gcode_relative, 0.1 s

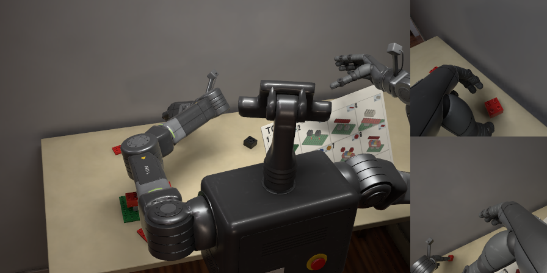R 371 -336 383, 51 74 -43, 82 -57 -1, 96, tips 15 -12 123, 21 106 124, 4 106 125, -13 107 122, -28 104 102. L 658 -10 71, 42 -22 -88, -47 -88 0, 60, tips 15 -9 124, 24 -84 126, 6 -84 125, -10 -40 66, -21 -39 60. Base. Camera -701 433 1297, 69 -26 -67, -33 -94 3

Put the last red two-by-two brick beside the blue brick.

T2 G91 G1 X6.6 Y-0.4 Z-5.9 A-0.1 B-0.1 C0.3 S59.9
